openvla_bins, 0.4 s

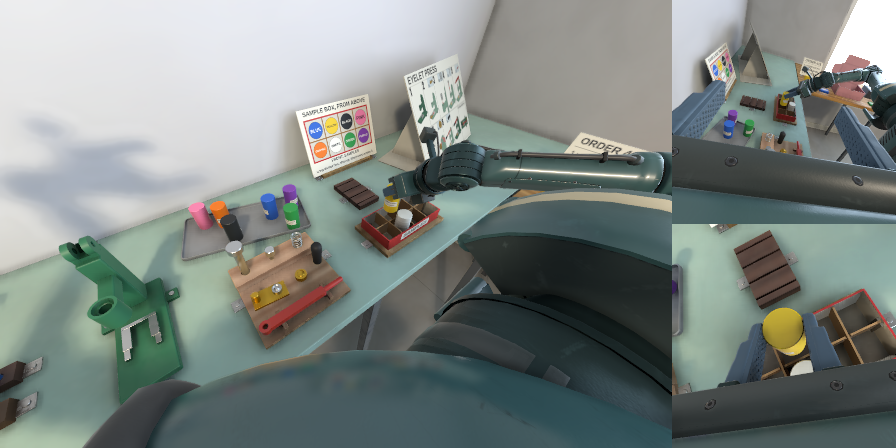R 148 -85 576, -26 3 96, 93 -26 26, 37. L -399 -122 175, 82 -35 45, 57 53 -63, 110. Base. Head -36 45. Camera 467, 0 -71 -70

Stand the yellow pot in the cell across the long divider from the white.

127 133 133 128 128 128 81 128 128 128 128 128 128 255 128 128 128 128 128
